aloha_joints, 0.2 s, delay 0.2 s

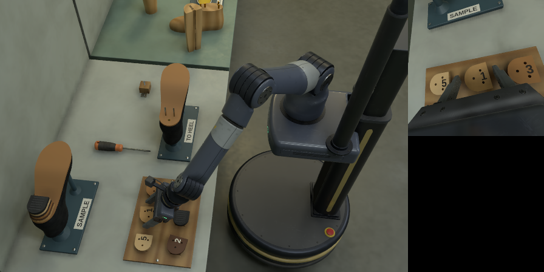R joints -51 66 65 -53 32 -93, 543 448 834, 60 6 -80, 10 -99 0, 76. Torso joints 526. Base. Camera 291 1036 2067, 7 -60 -80, -99 -13 0
[-0.893, 1.156, 1.130, -0.925, 0.564, -1.618, 0.69, 0.526, 0.000, 0.000, 0.000]

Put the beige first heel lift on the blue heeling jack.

[-0.892, 1.157, 1.127, -0.921, 0.566, -1.623, 0.40, 0.526, 0.000, 0.000, 0.000]
